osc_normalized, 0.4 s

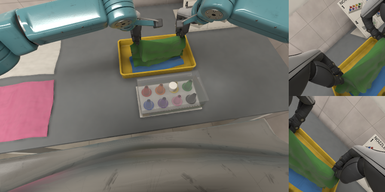R 519 -207 155, 0 0 -100, 100 4 0, 0, tips 9 51 120, 20 52 124, 4 63 124. L 522 -44 159, 0 -10 -100, -99 11 -1, 0, tips 14 -39 125, 21 -50 125, 1 -51 125. Base. Head -9 66. Camera 118 -9 545, 40 -6 -91, -15 -99 0

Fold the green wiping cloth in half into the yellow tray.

[-0.088, 0.003, 0.053, 0.000, 0.000, 0.000, 1.00, 0.000, 0.000, 0.000, 0.000, 0.000, 0.000, 0.000, 0.000, 0.000, -0.061, 0.002, 0.061, 0.000, 0.000, 0.000, 1.00, 0.000, 0.000, 0.000, 0.000, 0.000, 0.000, 0.000, 0.000, 0.000, 0.000, 0.000, 0.000, 0.000, 0.000]
